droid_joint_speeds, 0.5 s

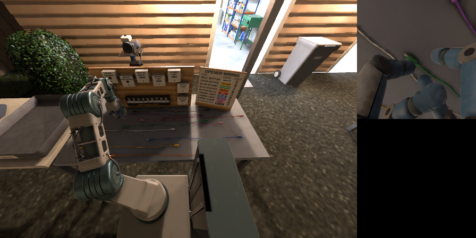R joints 14 59 41 72 2 66 104, 357 -502 100, -1 -1 -100, -100 -3 1, 12, tips 0 -16 158, 41 0 158, 0 16 158, 24 0 99. Torso joints 576. Base. Head -90 48. Camera -60 84 727, 0 -67 -74, -100 0 0

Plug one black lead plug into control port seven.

[0.40, -0.47, 0.44, -0.49, -0.33, 0.33, 0.38, 0.92, 0.000, 0.000, 0.000, 0.000, 0.000, 0.000, 0.000, 0.000, 0.000, 0.000, 0.000, 0.000, 0.000, 0.000, 0.000, 0.000, 0.00, 0.00]
